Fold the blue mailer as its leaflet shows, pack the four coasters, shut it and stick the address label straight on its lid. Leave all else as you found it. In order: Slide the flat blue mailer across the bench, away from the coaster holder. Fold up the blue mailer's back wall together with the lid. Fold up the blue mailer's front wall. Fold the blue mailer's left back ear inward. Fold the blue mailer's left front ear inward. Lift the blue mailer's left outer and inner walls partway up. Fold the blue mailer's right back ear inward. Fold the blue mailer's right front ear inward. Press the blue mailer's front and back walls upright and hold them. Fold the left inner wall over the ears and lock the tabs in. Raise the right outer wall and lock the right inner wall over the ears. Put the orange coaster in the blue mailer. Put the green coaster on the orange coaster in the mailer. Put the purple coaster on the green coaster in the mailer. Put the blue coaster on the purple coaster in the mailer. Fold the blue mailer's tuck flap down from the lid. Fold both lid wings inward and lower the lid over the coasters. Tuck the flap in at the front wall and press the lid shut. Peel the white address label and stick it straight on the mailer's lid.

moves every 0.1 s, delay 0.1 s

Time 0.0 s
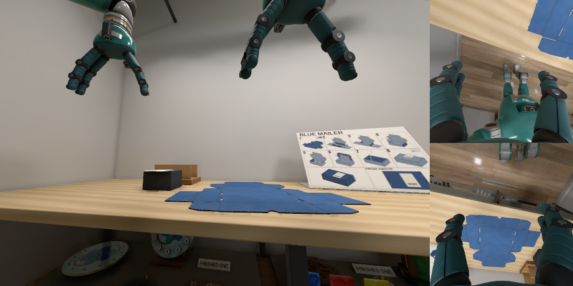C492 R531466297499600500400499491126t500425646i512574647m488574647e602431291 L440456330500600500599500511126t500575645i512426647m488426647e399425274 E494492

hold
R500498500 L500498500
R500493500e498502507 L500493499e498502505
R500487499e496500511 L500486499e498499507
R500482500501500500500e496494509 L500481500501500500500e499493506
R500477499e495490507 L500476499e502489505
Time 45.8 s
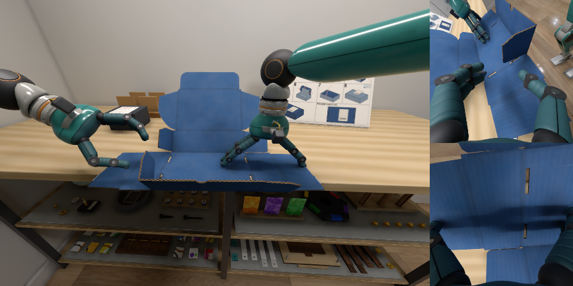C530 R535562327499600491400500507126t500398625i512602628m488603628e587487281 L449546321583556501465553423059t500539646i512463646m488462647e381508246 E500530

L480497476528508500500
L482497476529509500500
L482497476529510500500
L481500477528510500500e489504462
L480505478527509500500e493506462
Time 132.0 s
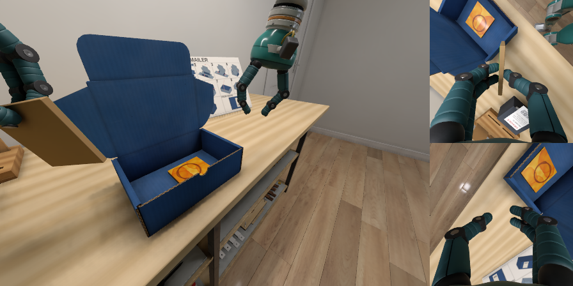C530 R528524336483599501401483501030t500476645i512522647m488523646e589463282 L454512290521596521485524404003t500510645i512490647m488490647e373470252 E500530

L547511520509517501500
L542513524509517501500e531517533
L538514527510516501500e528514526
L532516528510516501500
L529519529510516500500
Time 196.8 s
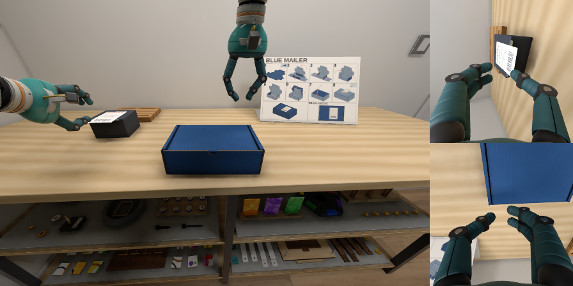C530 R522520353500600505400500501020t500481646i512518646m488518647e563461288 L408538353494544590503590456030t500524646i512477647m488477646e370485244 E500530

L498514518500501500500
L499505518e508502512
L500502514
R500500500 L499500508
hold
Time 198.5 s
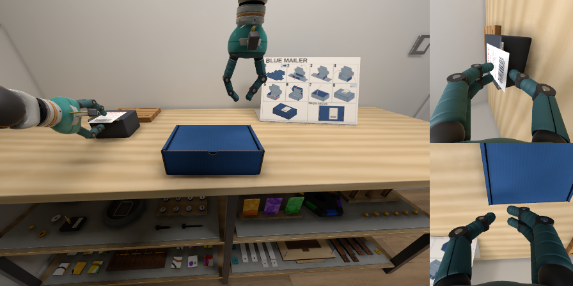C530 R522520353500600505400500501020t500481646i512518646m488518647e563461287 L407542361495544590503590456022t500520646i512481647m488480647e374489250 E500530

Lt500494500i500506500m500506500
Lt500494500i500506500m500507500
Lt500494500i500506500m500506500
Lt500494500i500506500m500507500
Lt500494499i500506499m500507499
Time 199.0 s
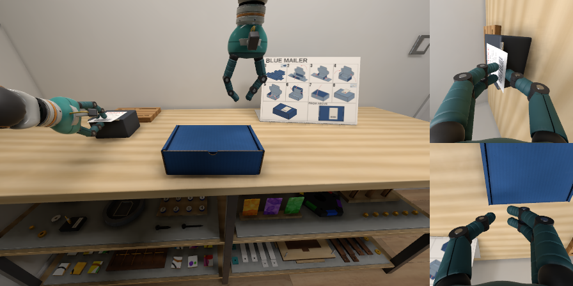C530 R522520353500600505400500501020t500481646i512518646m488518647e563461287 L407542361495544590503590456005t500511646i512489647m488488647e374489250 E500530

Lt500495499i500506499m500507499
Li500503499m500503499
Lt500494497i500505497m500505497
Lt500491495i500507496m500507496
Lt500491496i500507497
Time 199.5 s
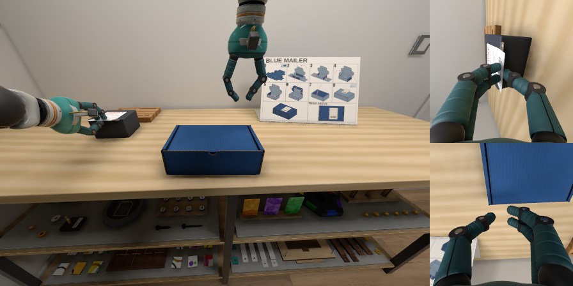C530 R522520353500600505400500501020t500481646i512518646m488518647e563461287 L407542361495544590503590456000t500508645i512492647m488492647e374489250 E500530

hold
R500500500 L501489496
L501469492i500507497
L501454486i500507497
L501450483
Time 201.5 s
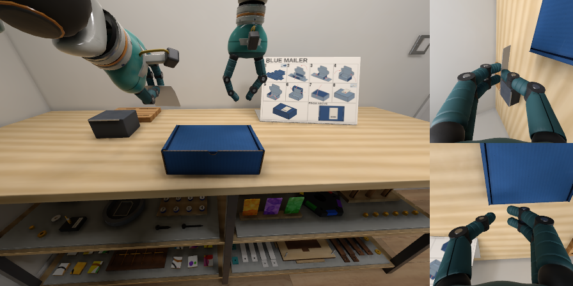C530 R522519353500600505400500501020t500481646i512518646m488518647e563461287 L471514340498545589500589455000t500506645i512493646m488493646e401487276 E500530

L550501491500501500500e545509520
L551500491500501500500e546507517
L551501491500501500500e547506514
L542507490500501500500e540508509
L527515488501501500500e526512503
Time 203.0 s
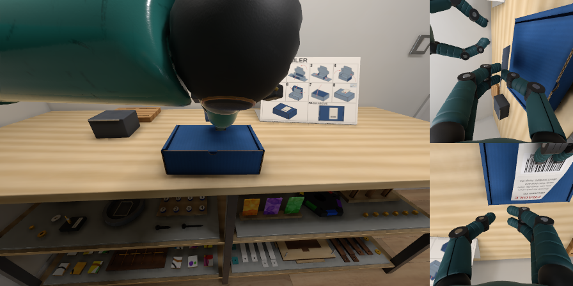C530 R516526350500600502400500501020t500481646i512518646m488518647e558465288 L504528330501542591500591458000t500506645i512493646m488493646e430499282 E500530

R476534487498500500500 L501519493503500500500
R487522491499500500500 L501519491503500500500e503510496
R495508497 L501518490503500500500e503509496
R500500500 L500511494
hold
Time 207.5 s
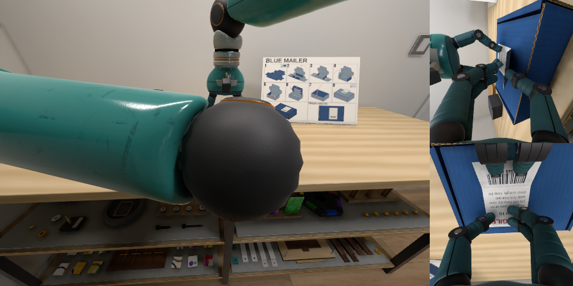C530 R509539345499600501400499501020t500481645i512518647m488518647e556471288 L505536324501537593500593463012t500515645i512486646m488486646e431505280 E500530

hold
L494500485
Rm500501501 L486499471e491505496
L473498476e477500496
R500508498 L461496490e464493495
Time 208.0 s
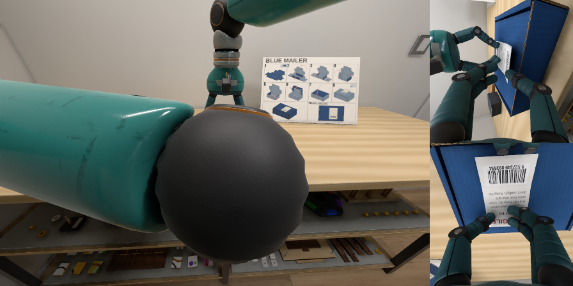C529 R509539345499600501400499501020t500481645i512518647m488518647e557471288 L498535316501537593500593463012t500515645i512486646m488486646e426506279 E500530

R500508490i500503501m500501501 L456495499498500500500e456488492
R500508479 L455493502496500500500e454483490
R500507472t500500501 L457490506491500501500e454475489
R501507471 L458488509487500501500e454468488
R501506472t500499501m500502501 L458486512485500500500e456463486
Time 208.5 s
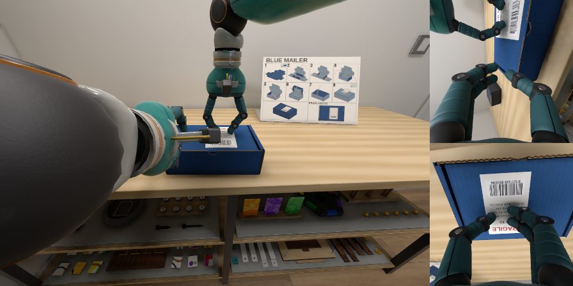C530 R509540336500600502400500501019t500482646i512520647m488517647e565470288 L475531317501548588499588452012t500515645i512486646m488486646e401495273 E500530

R500505473 L458487512485500500500e458461482
R493505479t500498500i500501500m500503500 L459486512485500500500
R487504488 L459485513484500500500
R488504503t500498500i500500501 L458487512484500500500
R493504516i500500501 L461488512485500500500
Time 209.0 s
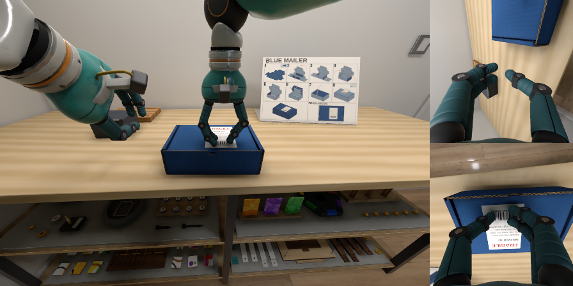C530 R505540329500600501400500501022t500480646i512520647m488519646e566470288 L452524324500571571499571429012t500515645i512486646m488486646e381474262 E500530

R497503524i500499500 L476493507490500500500
R499504526m500501501 L492498503
R500504527
R500504527m500500501
R500504527
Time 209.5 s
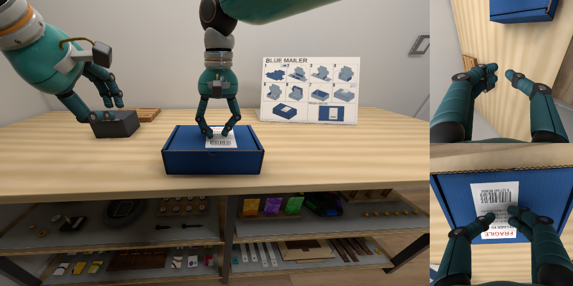C530 R504540342500600500400500501021t500481645i512518647m488518646e555472288 L446522325500577564499564423012t500515645i512486646m488486646e378470259 E500530

R501504524
R501505516
hold
hold
hold
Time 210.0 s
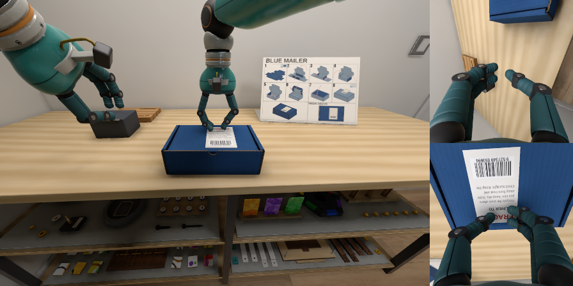C529 R505539348500600500400500501020t500481645i512518647m488517646e546473287 L446522325500577564499564423012t500515645i512486646m488486646e378470259 E500530

Ri500500499m500503502
hold
L500502501
R501505502
Rt500500501i500500501
Rm500504502
hold
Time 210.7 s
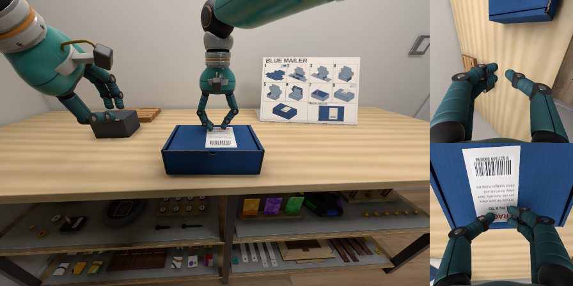C530 R505539348500600501400500501020t500481646i512518647m488517647e546473287 L446522325500577564499564423012t500515645i512486646m488486646e378470259 E500530

Rm500504501
R502495499t500496501i500503500m500508501
R506477495t500495501
R514463489500500502500t500496500m500504500e539474504
R527466481499500504500t500499499m500499499e557475502
R536475476499500506500m500497499e564482497
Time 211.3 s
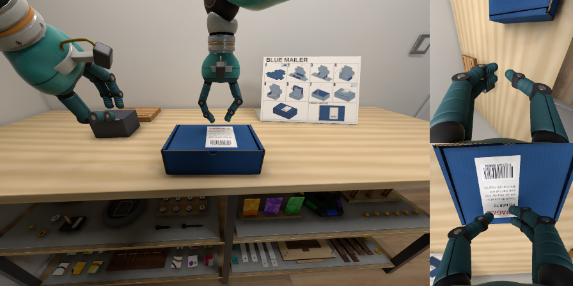C530 R511527343497600501400497501028t500477646i512521647m488524647e562464288 L446522325500576564499564424012t500515645i512486646m488486646e378470258 E500530

R538480476499500506500e563488492
R538478477499500506500e558488487
R539481476498500506500
R539478477499500506500
R539479477499500505500
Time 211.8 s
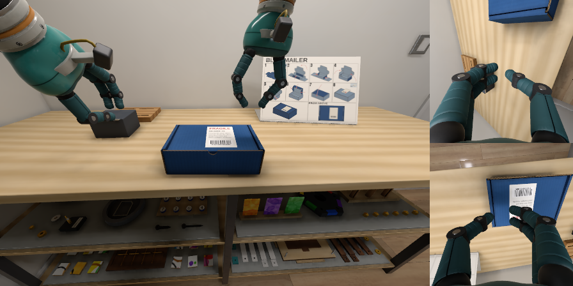C530 R531515330486599501401486501027t500478646i512521647m488522647e594458280 L446522325500577564499564423012t500515645i512486646m488486646e378470258 E500530

R530485482499500504500
R514493491
hold
hold
hold
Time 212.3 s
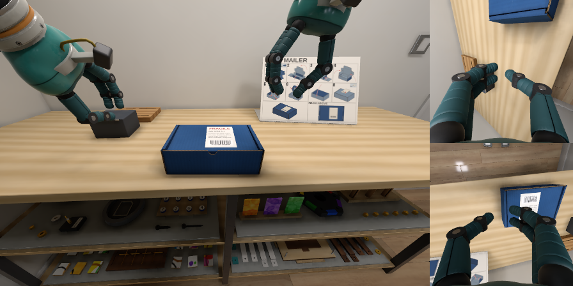C530 R539511325483598500402483501027t500478646i512521647m488522647e603457274 L446522325500577564499564423012t500515645i512486646m488486646e378470259 E500530

hold
hold
hold
hold
hold
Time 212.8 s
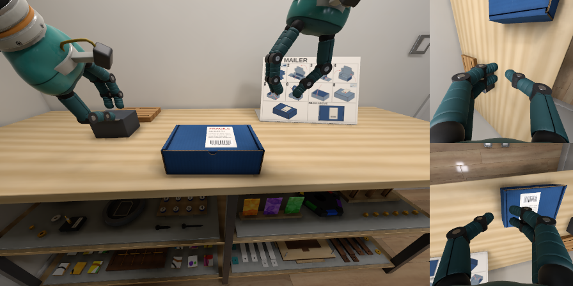C530 R539511325483599500402483501027t500478646i512521647m488522647e603457274 L446522325500577564499564423012t500515645i512486646m488486646e378470259 E500530

hold
hold
hold
hold
hold
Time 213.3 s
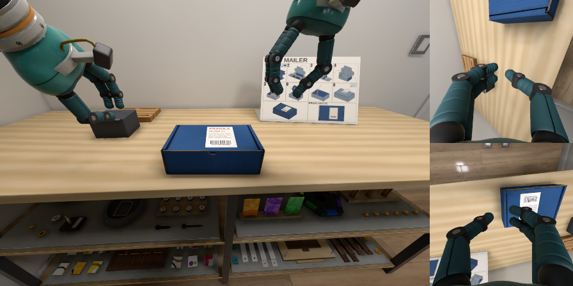C530 R539511325483599500402483501027t500478646i512521647m488522647e603457274 L446522325500577564499564423012t500515645i512486646m488486646e378470259 E500530

done
